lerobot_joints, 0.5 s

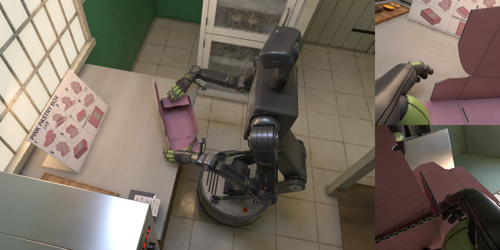R joints 10 20 -3 91 106 -66 -109, 487 -121 862, 58 62 -53, -15 71 69, 56, tips 15 11 124, 21 82 126, 4 82 126, -12 82 121, -28 84 109. L joints -22 17 -2 132 23 -46 59, 394 153 837, 38 -72 -58, -88 -47 0, 96, tips 15 24 116, 21 -119 117, 4 -120 118, -13 -120 114, -28 -114 95. Torso joints 401. Base. Camera 252 847 2075, 8 -56 -83, -98 -21 4
{"right_j1.pos": 9.7, "right_j2.pos": 20.4, "right_j3.pos": -2.7, "right_j4.pos": 91.0, "right_j5.pos": 106.1, "right_j6.pos": -65.6, "right_j7.pos": -109.4, "right_grip.pos": 58, "right_thumb_x.pos": 15.0, "right_thumb_y.pos": 11.5, "right_thumb_z.pos": 124.4, "right_index_x.pos": 20.6, "right_index_y.pos": 82.2, "right_index_z.pos": 125.6, "right_middle_x.pos": 4.3, "right_middle_y.pos": 82.2, "right_middle_z.pos": 125.6, "right_ring_x.pos": -12.2, "right_ring_y.pos": 82.2, "right_ring_z.pos": 121.5, "right_little_x.pos": -27.7, "right_little_y.pos": 84.5, "right_little_z.pos": 109.3, "left_j1.pos": -22.2, "left_j2.pos": 17.1, "left_j3.pos": -1.9, "left_j4.pos": 131.5, "left_j5.pos": 23.2, "left_j6.pos": -45.6, "left_j7.pos": 58.8, "left_grip.pos": 100, "left_thumb_x.pos": 14.9, "left_thumb_y.pos": 24.1, "left_thumb_z.pos": 116.4, "left_index_x.pos": 21.3, "left_index_y.pos": -118.6, "left_index_z.pos": 116.6, "left_middle_x.pos": 4.1, "left_middle_y.pos": -119.5, "left_middle_z.pos": 117.7, "left_ring_x.pos": -12.8, "left_ring_y.pos": -119.8, "left_ring_z.pos": 113.8, "left_little_x.pos": -27.8, "left_little_y.pos": -114.3, "left_little_z.pos": 94.8, "t1.pos": 401.3, "forward.pos": 0.0, "left.pos": 0.0, "turn_left.pos": 0.0}

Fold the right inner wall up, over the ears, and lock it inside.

{"right_j1.pos": 9.7, "right_j2.pos": 20.4, "right_j3.pos": -2.7, "right_j4.pos": 91.0, "right_j5.pos": 106.0, "right_j6.pos": -65.6, "right_j7.pos": -109.4, "right_grip.pos": 57, "right_thumb_x.pos": 15.9, "right_thumb_y.pos": 11.6, "right_thumb_z.pos": 124.4, "right_index_x.pos": 20.6, "right_index_y.pos": 81.4, "right_index_z.pos": 125.6, "right_middle_x.pos": 4.4, "right_middle_y.pos": 82.5, "right_middle_z.pos": 125.6, "right_ring_x.pos": -12.2, "right_ring_y.pos": 82.4, "right_ring_z.pos": 121.5, "right_little_x.pos": -27.7, "right_little_y.pos": 84.4, "right_little_z.pos": 109.3, "left_j1.pos": -27.0, "left_j2.pos": 21.1, "left_j3.pos": 0.9, "left_j4.pos": 130.0, "left_j5.pos": 31.8, "left_j6.pos": -35.8, "left_j7.pos": 57.8, "left_grip.pos": 100, "left_thumb_x.pos": 15.0, "left_thumb_y.pos": 32.1, "left_thumb_z.pos": 109.7, "left_index_x.pos": 21.4, "left_index_y.pos": -127.0, "left_index_z.pos": 109.4, "left_middle_x.pos": 4.1, "left_middle_y.pos": -127.9, "left_middle_z.pos": 110.5, "left_ring_x.pos": -12.8, "left_ring_y.pos": -128.3, "left_ring_z.pos": 107.4, "left_little_x.pos": -30.4, "left_little_y.pos": -123.4, "left_little_z.pos": 86.0, "t1.pos": 401.3, "forward.pos": -0.1, "left.pos": 0.0, "turn_left.pos": 0.0}
